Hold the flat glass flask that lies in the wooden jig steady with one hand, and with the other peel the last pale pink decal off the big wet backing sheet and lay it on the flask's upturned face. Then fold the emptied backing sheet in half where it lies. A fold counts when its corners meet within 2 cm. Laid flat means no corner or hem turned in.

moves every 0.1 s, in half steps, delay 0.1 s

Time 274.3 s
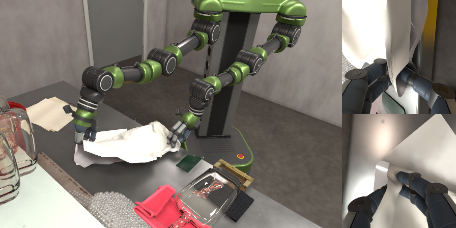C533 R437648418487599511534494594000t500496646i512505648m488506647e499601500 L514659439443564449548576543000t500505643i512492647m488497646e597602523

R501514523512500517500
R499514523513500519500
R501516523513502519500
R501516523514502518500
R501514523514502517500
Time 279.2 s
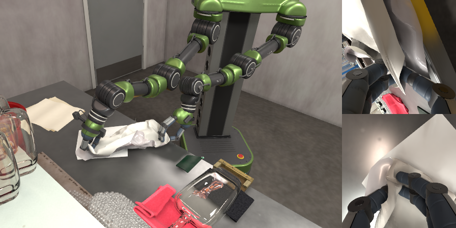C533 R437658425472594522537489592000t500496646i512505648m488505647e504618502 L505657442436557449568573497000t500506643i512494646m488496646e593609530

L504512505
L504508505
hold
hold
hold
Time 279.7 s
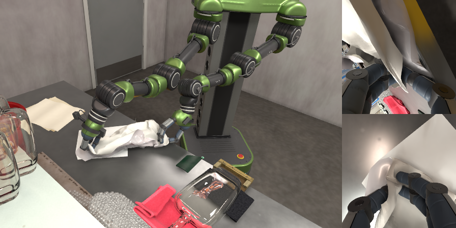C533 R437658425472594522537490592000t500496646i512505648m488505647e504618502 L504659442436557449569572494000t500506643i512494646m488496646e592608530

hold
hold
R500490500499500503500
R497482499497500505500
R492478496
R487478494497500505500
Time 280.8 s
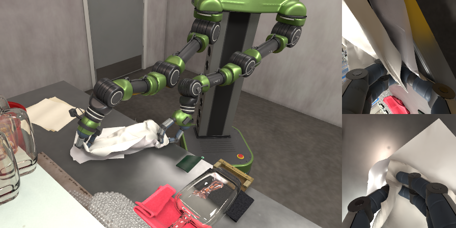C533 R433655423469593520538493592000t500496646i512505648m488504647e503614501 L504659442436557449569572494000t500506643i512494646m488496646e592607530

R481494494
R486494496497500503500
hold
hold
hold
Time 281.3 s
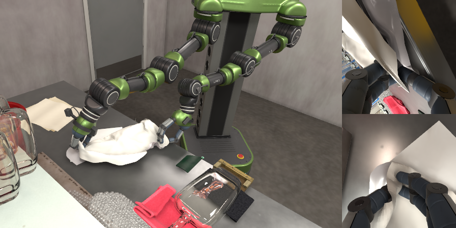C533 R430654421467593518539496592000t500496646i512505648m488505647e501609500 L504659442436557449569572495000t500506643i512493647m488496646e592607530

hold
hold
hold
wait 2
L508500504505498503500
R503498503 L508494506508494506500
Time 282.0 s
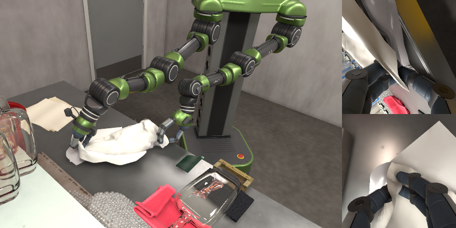C533 R430654421467593518539496592000t500496646i512505648m488505647e501609500 L504659442436557449569572495000t500506643i512492647m488496646e592607530

R504498505 L510490505513490508500
R506496506 L511488507514486510500
R509496508 L515488506519482513500
R509496508 L515492508524478515500
R511498507 L517496507527474519500
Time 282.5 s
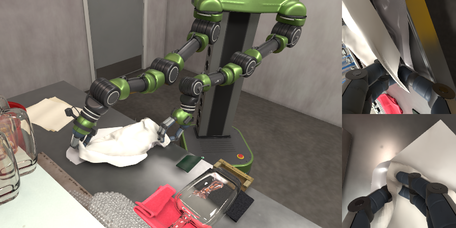C533 R430654422467593518539496592000t500496646i512505648m488505647e502610501 L505658443437558449564576507000t500506643i512493647m488497646e593607529

R511496507 L517496507530472520500i500511495
R513498508 L519498506532470519500
R513498508 L517496507532472519500
R513498506 L517496507532472519500
R511496507 L517496507530472520500
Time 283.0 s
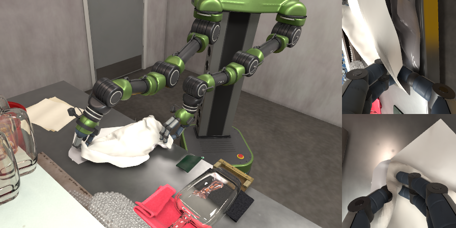C533 R432654422467593518539496592000t500496646i512505648m488505647e503614502 L507658443439560448550580534000t500505643i512493646m488497646e594605527

R511498507 L517496507530472520500
R511498507 L517496507530472520500
L513496508521480514500
hold
hold
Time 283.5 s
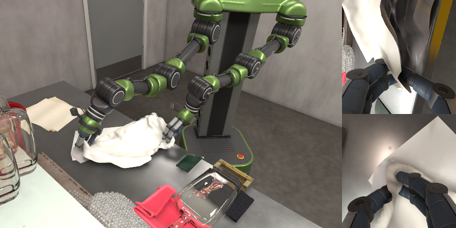C533 R434654423467593518539496592000t500496646i512505648m488505647e504617502 L509658443441563449532576557000t500505643i512494646m488497646e597607525

hold
R501496504
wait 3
L503496503501498504500m500510495
L505494503504496505500t500498498i500503497m500503497
L504492501504494507500t500509501i500492500m500491500
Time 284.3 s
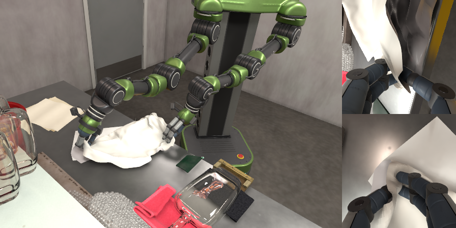C533 R434654423467593518539496592000t500496646i512505648m488504647e504617502 L509658444441562449530576558000t500505643i512494646m488497646e597607525

L504492501504494507500t500516502i500486500m500484500
L504492501503494510500t500517503i500485501m500482501
L503492501503494510500t500510502i500490501m500488501
L503492501503494510500m500495501
L503492501505494509500i500499500m500499500
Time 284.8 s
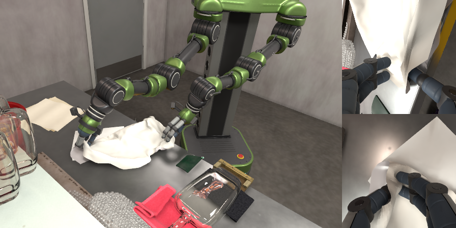C533 R434654423467593518539496592000t500496646i512505648m488504647e504617502 L509656443440561448523575561024t500520645i512479646m488479647e598610525

L502492499506494511500t500503500
L500490500506494513500
L500490500507492515500t500501500
L499490503509492514500t500499500
L495492504509492514500
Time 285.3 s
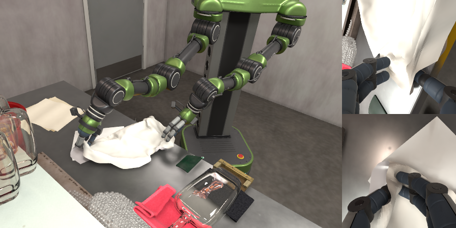C533 R434654423467593518539496592000t500496646i512505648m488504647e504617502 L509655442437558448515574565027t500523645i512479646m488479647e599612524

L490496508508494512500
L486498509508494512500
L484498509508494510500
L488498508
hold
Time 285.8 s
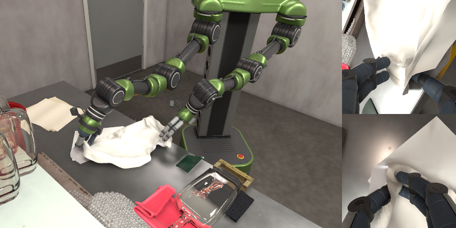C533 R434654423467593518539496592000t500496646i512505648m488504647e504617502 L506655443435556448505571570026t500522645i512479646m488479646e600611524

hold
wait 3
L504498505
L504498507
L505498509
hold
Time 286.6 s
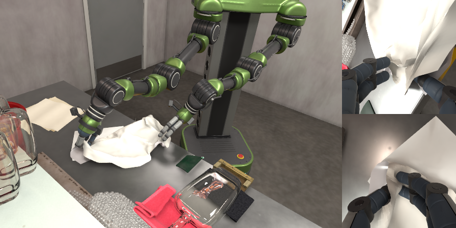C533 R434654423467593518539496592000t500496646i512505648m488504647e504617502 L505655443435556448505570571026t500522645i512479646m488479646e599610524

hold
hold
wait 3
L496498506
L490500509
L489502510
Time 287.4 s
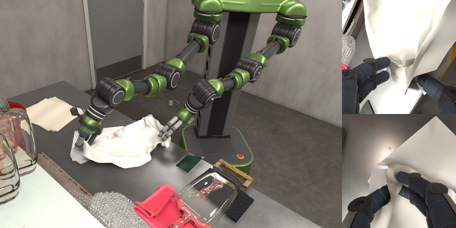C533 R434654423467593518539496592000t500496646i512505648m488504647e504617502 L505655444435556448505570571026t500522645i512479646m488479646e599611524

L492508509
L498510507
L502510506
L504512505
L504514505
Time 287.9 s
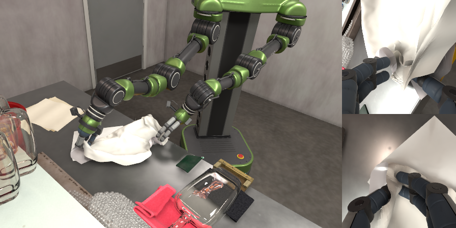C533 R434654423467593518539496592000t500496646i512505648m488504647e504617502 L503657444435556448505571571024t500520645i512479646m488479646e598607524

Lt500503501
L506510504t500505502
Lt500507502
hold
Lt500509503
Lt500510503
R498498501 Lt500511503
R493496498498500501500 Lt500511503
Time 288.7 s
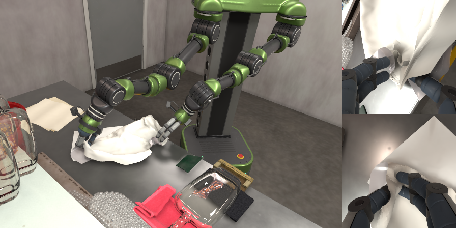C533 R434654423467593518539496592000t500496646i512505648m488504647e504617502 L503657444435556449504571571022t500518644i512479646m488479646e597604523

R486494496 Lt500512503
R484494495 Lt500512503
R482494495498500501500 L506510506500500500500t500513503
R484494495 Lt500513503
R486494496496500501500 Lt500514503
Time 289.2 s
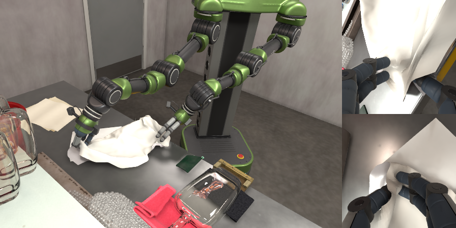C533 R431653422467593517539497592000t500496646i512505648m488504647e503613501 L503657444435555448504571571023t500519645i512479646m488479646e597604523

R491496499
Lt500515503
hold
Lt500515503
Lt500515503
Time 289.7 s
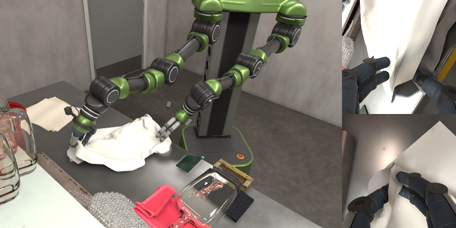C533 R429653421466593516539499592000t500496646i512505648m488504647e501611501 L503657444434555448504571571024t500520645i512479646m488479647e598606524

Lt500516502
L504514507
hold
Lt500516503
Lt500516503
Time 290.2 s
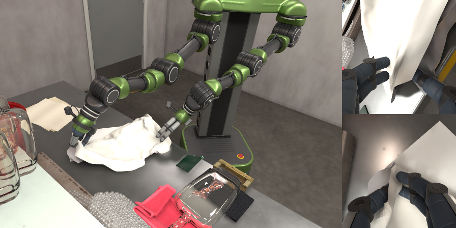C533 R429653421466593516539499592000t500496646i512505648m488504647e501611501 L503657444434555448504571570025t500521645i512479646m488479646e597604523

hold
Lt500516503
hold
R499500503499500498500 Lt500517503
R494502506499500496500
R490504509498500494500
R489506512498500492500
